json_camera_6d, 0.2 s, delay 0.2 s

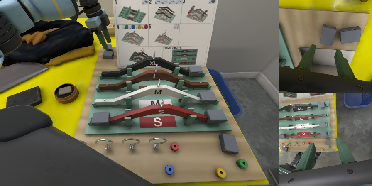R 300 -206 99, -10 44 89, 98 -10 16, 46. L -154 -236 587, 20 63 75, 15 -78 61, 44. Base. Head 26 52. Camera 410, 0 -61 -79
{"right": {"position": [0.300, -0.206, 0.099], "rotation": [-0.158, -0.891, 0.425, 0.982, -0.098, 0.160], "gripper": 0.046}, "left": {"position": [-0.154, -0.236, 0.587], "rotation": [-0.968, 0.007, 0.249, 0.152, -0.776, 0.612], "gripper": 0.044}, "base": [0.000, 0.000, 0.000], "head": [0.455, 0.909]}

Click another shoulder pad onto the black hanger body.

{"right": {"position": [0.300, -0.205, 0.099], "rotation": [-0.158, -0.891, 0.425, 0.982, -0.097, 0.161], "gripper": 0.046}, "left": {"position": [-0.153, -0.224, 0.602], "rotation": [-0.968, 0.008, 0.250, 0.150, -0.778, 0.609], "gripper": 0.044}, "base": [0.000, 0.000, 0.000], "head": [0.455, 0.909]}
